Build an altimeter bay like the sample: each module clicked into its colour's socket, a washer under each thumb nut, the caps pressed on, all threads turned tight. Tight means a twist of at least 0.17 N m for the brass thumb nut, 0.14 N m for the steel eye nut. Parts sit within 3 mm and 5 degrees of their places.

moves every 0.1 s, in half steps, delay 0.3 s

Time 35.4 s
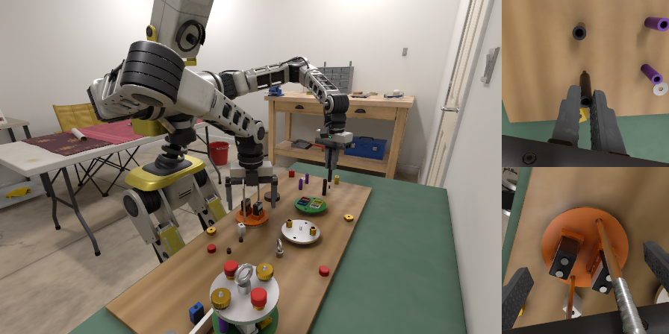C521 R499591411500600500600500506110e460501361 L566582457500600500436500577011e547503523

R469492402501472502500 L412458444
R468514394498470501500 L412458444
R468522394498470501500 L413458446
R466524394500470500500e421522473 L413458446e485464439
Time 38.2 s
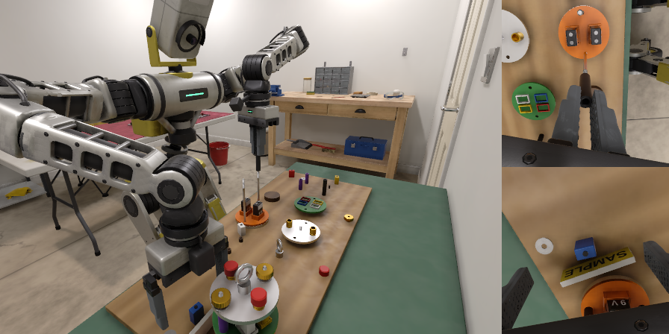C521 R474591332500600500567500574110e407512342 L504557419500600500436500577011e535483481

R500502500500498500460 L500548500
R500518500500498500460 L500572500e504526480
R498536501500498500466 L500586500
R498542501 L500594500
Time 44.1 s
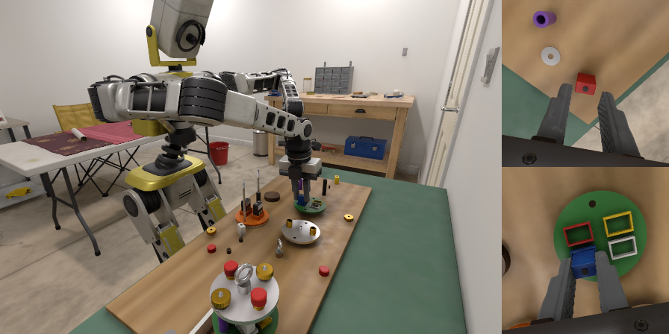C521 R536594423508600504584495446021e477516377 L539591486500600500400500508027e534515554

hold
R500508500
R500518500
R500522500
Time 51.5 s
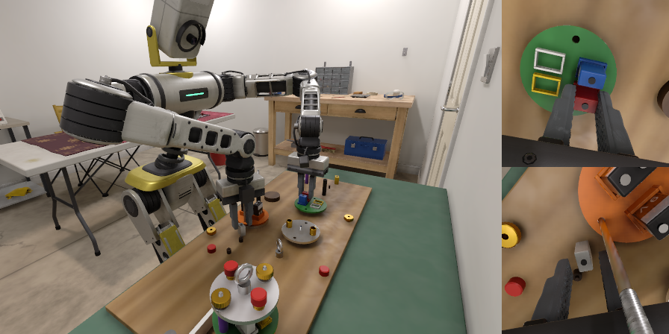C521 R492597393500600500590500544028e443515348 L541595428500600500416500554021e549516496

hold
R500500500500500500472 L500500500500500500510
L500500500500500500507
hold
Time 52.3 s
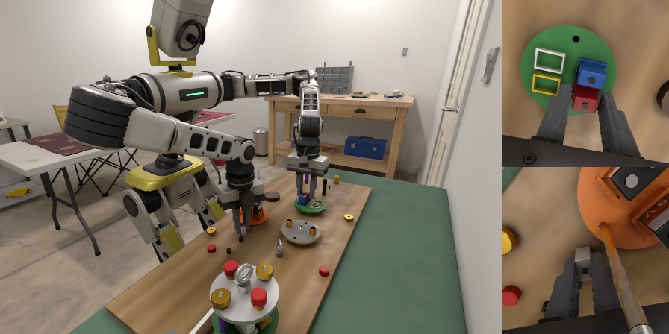C521 R492600393500600500590500544013e444517348 L541595428500600500416500554028e549516496

R503448501 L505448506500506500500
R508422503500498500500 L526442527500526500500
R519410509500494500500 L548458550500546500500
R546420523499486498500 L562480566501560502500
R574444536500478496500 L566496571500566500500
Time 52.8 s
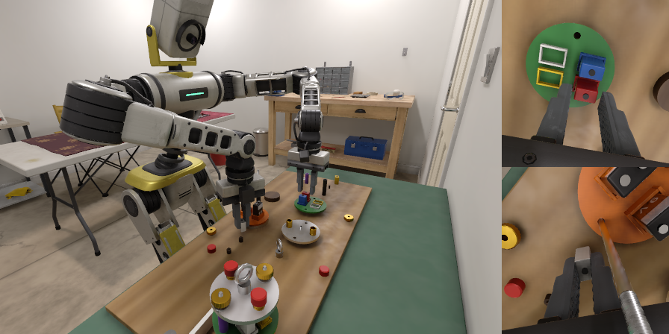C521 R492595393500600500590500544013e443514347 L541590429500600500417500555028e549513497

R593476543500474491500 L569504571500566500500
R601498545500472487500e572502546 L569504571502566499500
R604510548501470484500e569508549 L568504570502568499500
R604514548503470483500 L568506570500568500500e491502551
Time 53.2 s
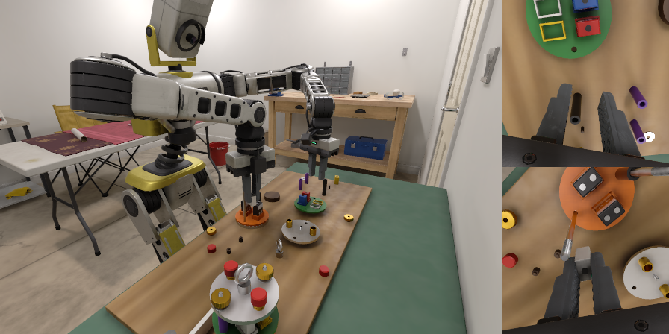C521 R502579397501600500585499552013e448507351 L553584442500600500445500583028e550511512

R606516547504470485500 L566510571500566500500
R603520545504472485500 L562514566500562500500
R597534543503474488500 L545528549502546499500
R583546536503476492500 L529534528502528499500
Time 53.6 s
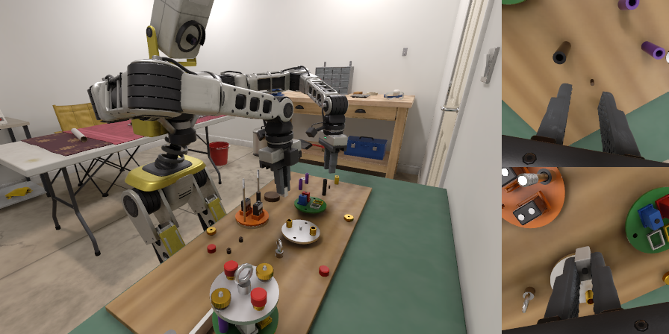C521 R523579408511599502572491569013e463509361 L567585457500600500491500600028e548513524

R555552523500484496500 L512526512502514499500
R527548510
R510530502499498498500
R502512499
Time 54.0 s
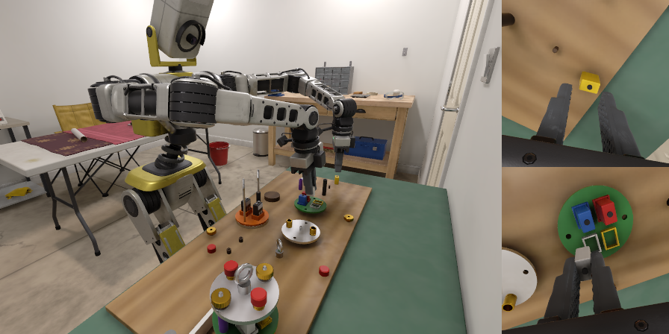C521 R543586417517598508556484581013e475517374 L577590468500600500524500597028e547516530

hold
hold
hold
R496502497
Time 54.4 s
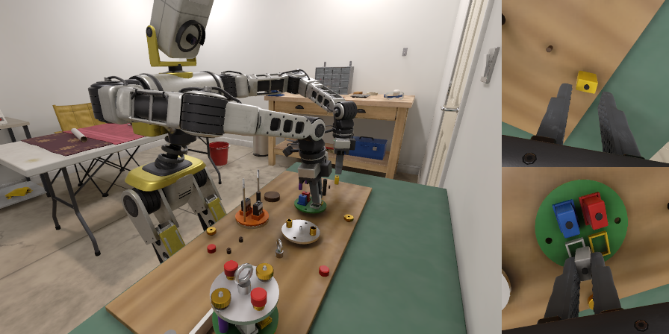C521 R547592418518598508553484583013e477521377 L578591468500600501526500596028e547516529

R496504495
R494506496
R495506498
R495506498
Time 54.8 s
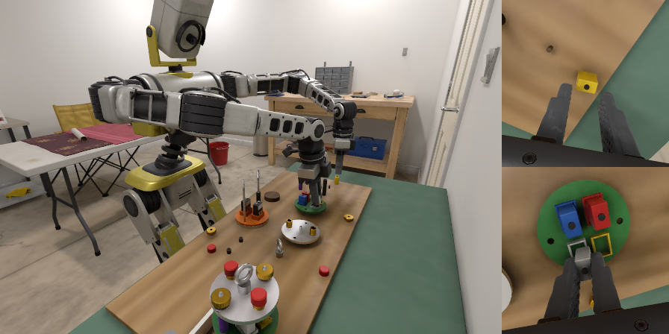C521 R546593418518598508553484583013e477522377 L578591468500600501526499596028e547516529

R495504498
R497504499496498511500
R503504501491498519500
R506504504489498523500
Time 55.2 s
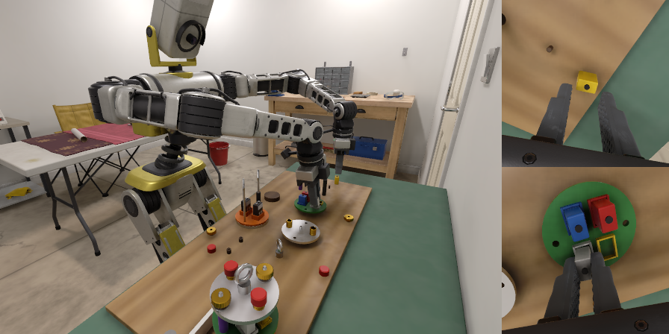C521 R545594417518598508553484583013e476522376 L578591468500600501526499596028e547516529

R506502504489500523500
R503500501493500514500
R501500502
hold
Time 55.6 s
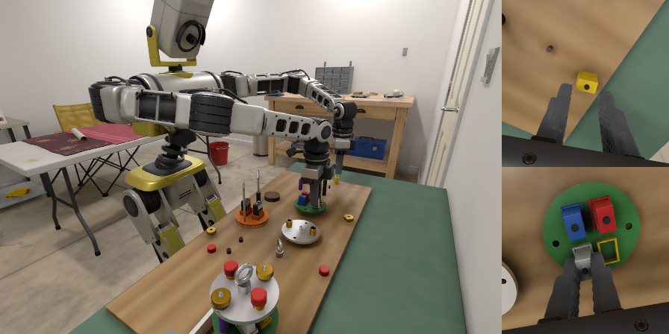C521 R546595417504600502553496584013e480523383 L578591468500600501526499596028e547516529

hold
R500508500
R500516500
R500522500
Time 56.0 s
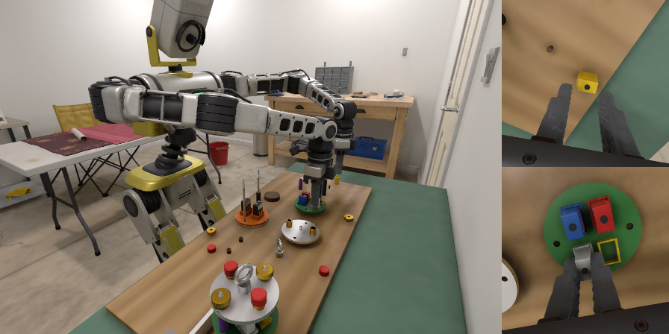C521 R546595418500600500554500584013e482523388 L578591468500600501526499596028e547516529

R499530498
R499532498
hold
R500530500498500501500
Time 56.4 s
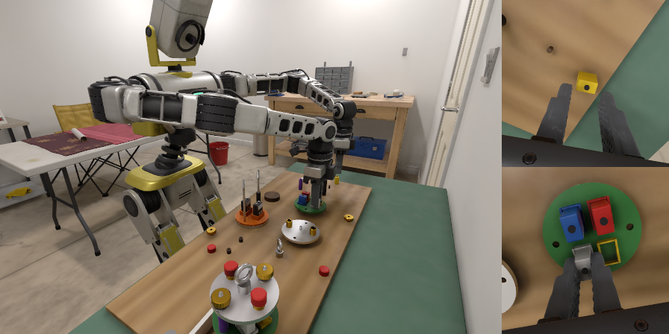C521 R546595418501600500554499584013e482524388 L578591468500600500526500596028e547516529

hold
hold
R500514500 L504520500498500501508
R500500500 L504538500498498501500
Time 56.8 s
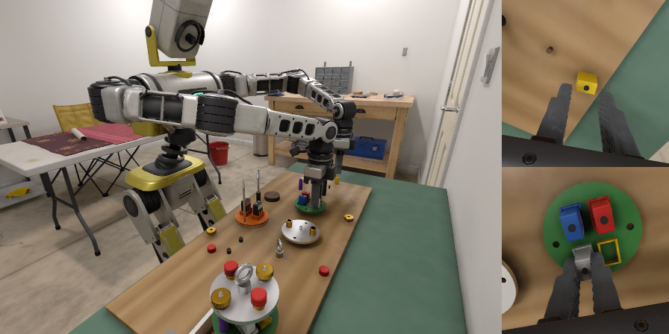C521 R546595418500600500554500584013e482524388 L577591468500600500526499596028e547516529

R500496500 L503544501
L500536500
L501520502
L499508503
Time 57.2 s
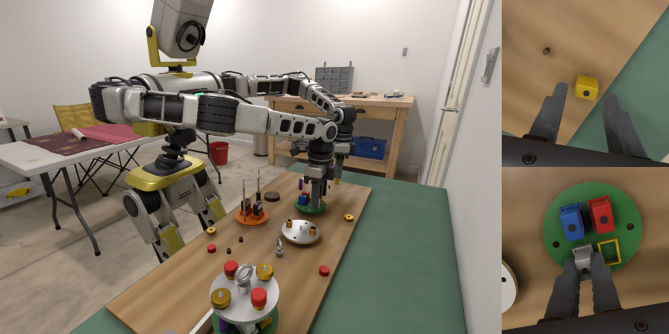C521 R546595418500600500554500584013e482524388 L578596468500600500526500597036e547518529

hold
hold
R500500500500500500510 L500500500500500500464
R500500500500500500507
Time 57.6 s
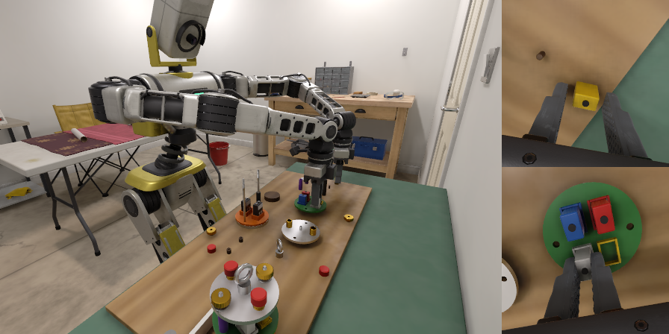C521 R546595418500600500554500584013e482523388 L578600468500600500525500597036e547520528

hold
hold
hold
hold
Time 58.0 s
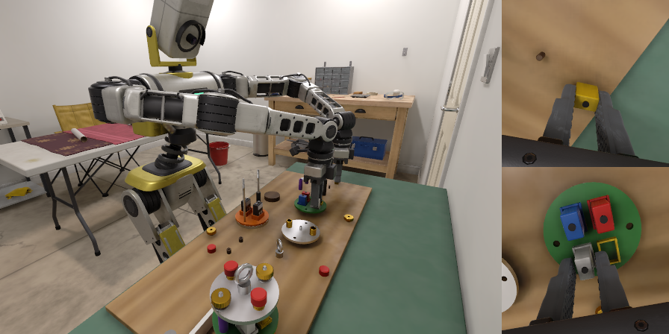C521 R546595418500600500554500584020e482523388 L578600468500600500525500597021e547520528

R499474498 L499476498
R498450492500504500500 L498448496500498500500
R492438464500522500500 L491424485500488500500
R485442434500540500500 L479418470500474500500e500460491
R481458407500554500500 L466434447501458502500e505466473
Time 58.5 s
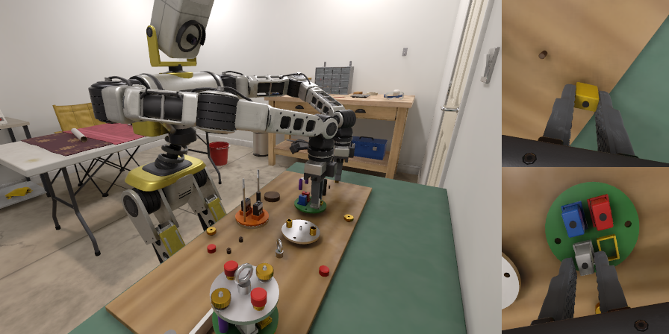C521 R546589417500600500555500584020e482520387 L578595468500600500525500597021e547518529

R481474398500562500500 L457458432498446505500e509480458
R481482394501564502500 L453484423495440509500
R478484393501564502500 L453498423491438509500
R478482391500564500500 L452504421489436510500
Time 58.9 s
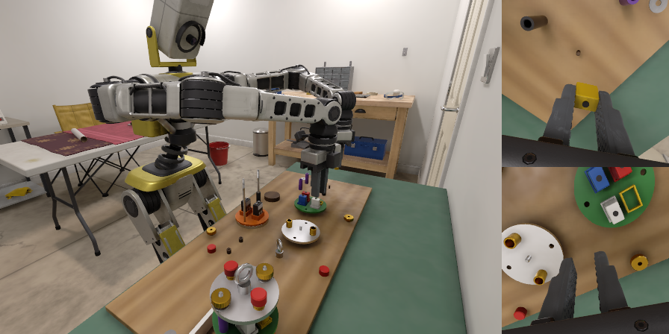C521 R543580402500600500577500563020e477515378 L573582460499600499502501600021e547512527

R478482393500564500500 L452506421486436509500
R480482392500564500500 L452508421486438507500
R480482392500564500500 L451510424487438506500
R479482395498564501500 L452524425490440502500e501498451
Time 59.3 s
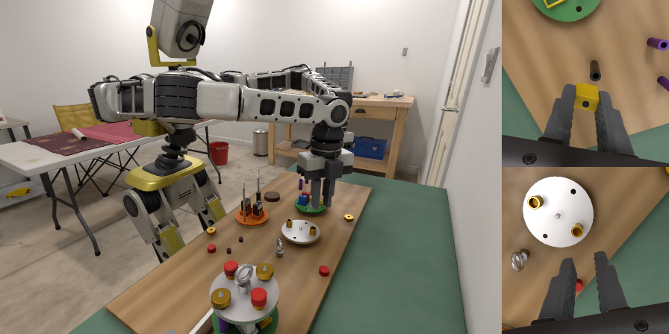C521 R539577379500600500598500521020e469513367 L562581443495600492457505590021e549512518

R482484400498560501500 L457538432492444502500
R486494423500546500500 L472544454496462500500
R490506450500530500500 L485544478498480501500
R495508476498516501500 L495528494
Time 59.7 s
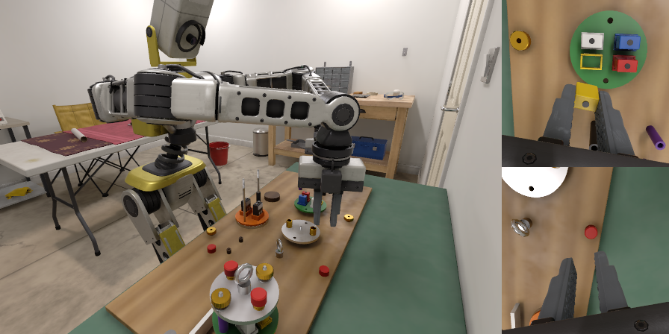C521 R534573357500600500596500473020e463512361 L552585427498598482423510563021e550512508

hold
L500500500
hold
hold
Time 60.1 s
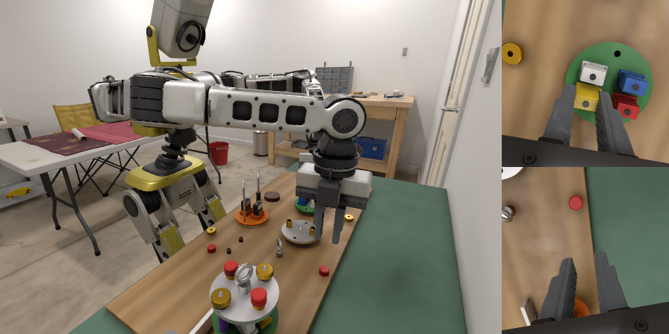C521 R533573347500600500589500455020e462513360 L549592422500598480415510551021e550516501

L503504505
L502506510
L502508510
L502506508
L499506507
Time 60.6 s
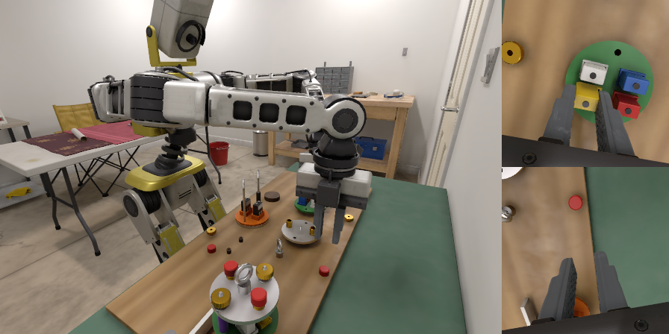C521 R532573347500600500589500455020e462513360 L549593423500598480415511552021e550516502

L498504505502498499500
L498504501511498499500
L501504497521500501500
L502504495527500501500
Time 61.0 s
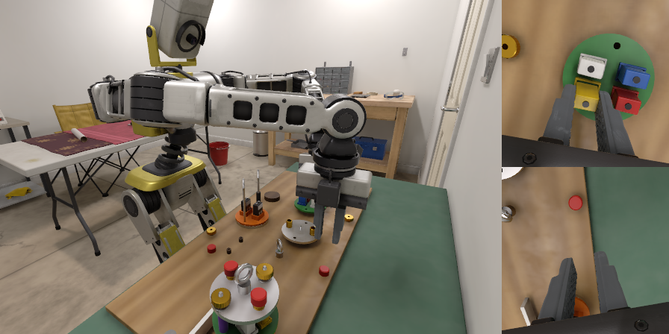C521 R533573347500600500589500455020e462513360 L549594425500598480415511552021e550516503

L500502496527498501500
L500500496515498499500
hold
L500500500
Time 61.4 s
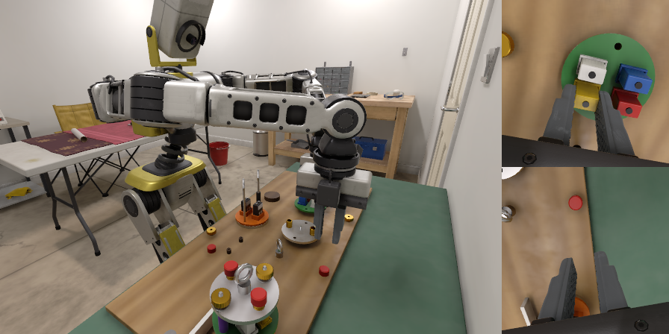C521 R533573347499600500589500455020e462513360 L550595424500600495415502552021e549516496

hold
hold
L500508500
L500516500
L500524500
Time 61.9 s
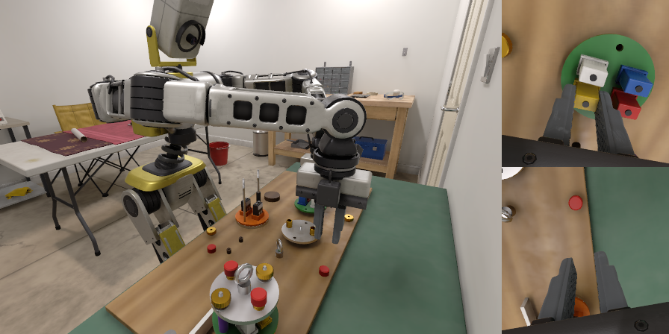C521 R533573347500600500589500455020e462513360 L549595424500600500414500551021e548516492

L500530500
L499532503
hold
hold
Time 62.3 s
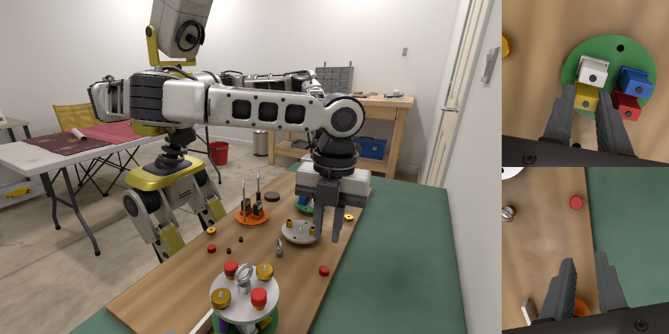C521 R532573348500600500589500455020e462512360 L550595423501600499414501551021e548516491

hold
L500514500
L500500500
L500496500
hold
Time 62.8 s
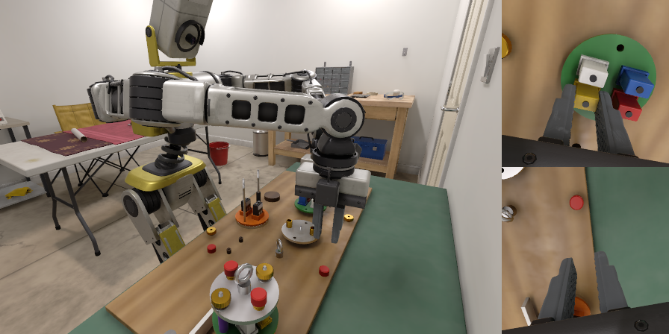C521 R532573347500600500589500455020e462513360 L550595423500600500414500551021e548516491

hold
hold
L500500500500500500510
L498500501500500500507
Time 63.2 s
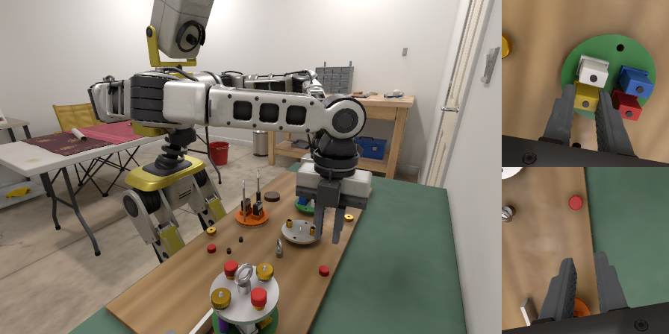C521 R532573347499600500589500455020e462513360 L550595423500600500414500551021e548516492

hold
hold
L503496501
L501476502
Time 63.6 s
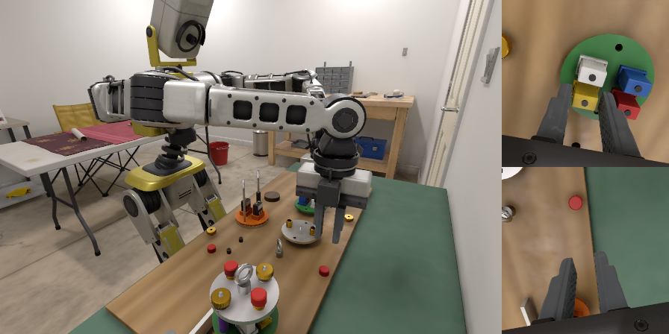C521 R533573347500600500589500455020e462512360 L549595424500600500414500551028e548516492

L503454505
L514444531
L530448559
L542468580501498502500e505476577
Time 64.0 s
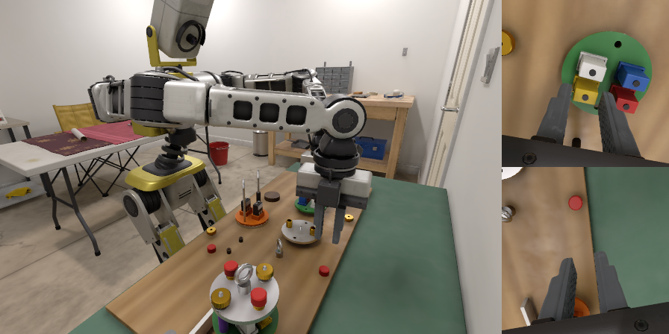C521 R533573347499600500589500455020e462513360 L550592424500600500414500551028e548515492

L543488586501496502500
L533504571
L522512547502498499500
L510512522
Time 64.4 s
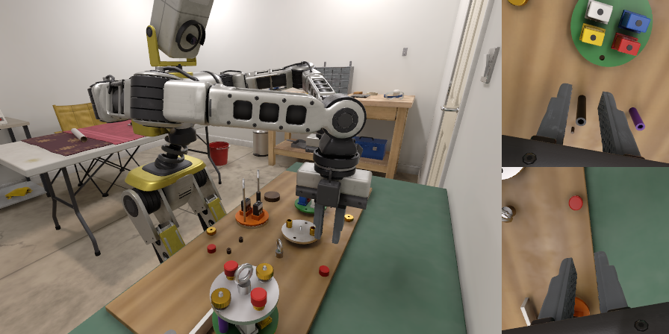C521 R533573347500600500589500455020e462512360 L556583437500600500414500550028e549509504

hold
hold
hold
L501514502
